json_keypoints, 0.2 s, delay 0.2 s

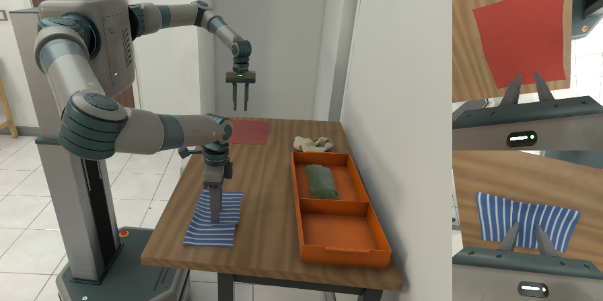R 493 -311 16, -1 0 -100, -3 100 0, 44. L 487 389 82, 0 -5 -100, -100 0 0, 36. Base. Camera 639 -1117 625, -13 88 -45, 99 14 -1
{"right": {"points": [493.6, -310.9, 135.5, 493.6, -343.2, 15.6, 491.9, -279.0, 15.5]}, "left": {"points": [487.4, 395.0, 201.5, 459.3, 389.0, 81.6, 515.5, 388.9, 81.6]}, "base": [0.0, 0.0, 0.000]}

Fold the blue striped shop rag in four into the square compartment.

{"right": {"points": [493.3, -310.7, 129.5, 493.3, -343.0, 9.6, 491.6, -278.8, 9.5]}, "base": [0.0, 0.2, 0.000]}
